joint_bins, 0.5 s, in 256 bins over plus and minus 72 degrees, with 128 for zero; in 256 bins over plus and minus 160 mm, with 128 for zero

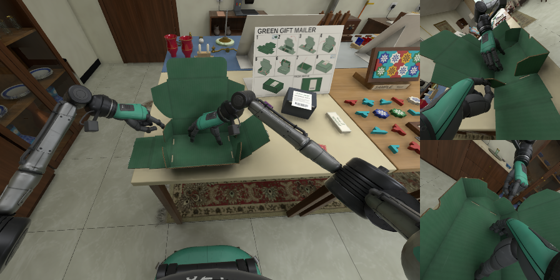R joints 52 25 -50 86 71 -69 -38, 517 -12 816, 1 3 -100, 21 98 3, 95, tips 15 -8 124, 21 101 125, 4 103 125, -12 102 122, -27 99 105. L joints 37 36 -18 89 77 -79 -52, 537 202 851, 5 -11 -99, -36 92 -12, 0, tips 33 -78 95, 28 -108 122, 6 -40 64, -10 -37 59, -22 -37 54. Torso joints 236. Base. Head -3 43. Camera 138 -4 1282, 63 -4 -77, -5 -100 1

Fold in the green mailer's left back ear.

128 128 128 128 128 128 128 214 129 129 128 128 128 128 128 126 127 128 128 128 127 129 128 121 123 123 147 103 142 166 0 128 128 128 128 127 128 128 128 128 128 128 128 128 128 128 128 128 128 128 128 128
